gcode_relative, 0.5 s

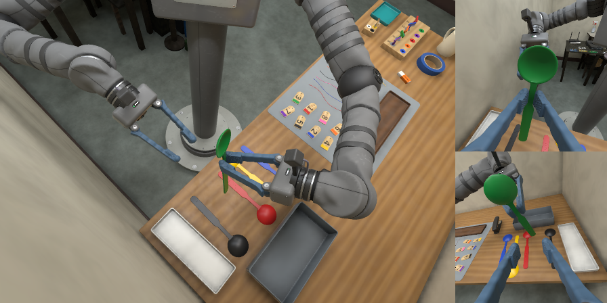R 527 -22 238, 46 77 -44, 83 -55 -7, 44. L 568 88 267, -34 -86 -39, -88 43 -19, 10. Camera 760 47 787, -39 7 -92, -4 99 9

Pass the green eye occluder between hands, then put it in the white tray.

T1 G91 G1 X6.8 Y19.4 Z-0.4 A7.7 B-13.7 C9.9 S44.3
T2 G91 G1 X-10.3 Y0.1 Z32.7 A-17.9 B9.2 C0.4 S0.3
